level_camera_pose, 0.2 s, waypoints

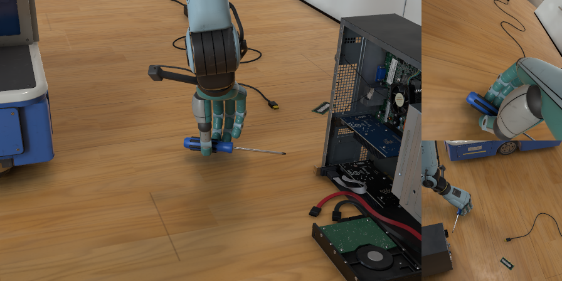R 9 536 990, 0 100 0, 12 0 99, 23, tips 18 35 148, 25 76 149, 5 75 149, -15 71 145, -33 73 130. Camera 573, 1 47 88, 100 -3 0
R502634498500600500512500599023t500500500i500500500m500500500r500500500l500500500

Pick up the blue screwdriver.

R502634498500600500513500599007t501514497i500494499m500496499r501498499
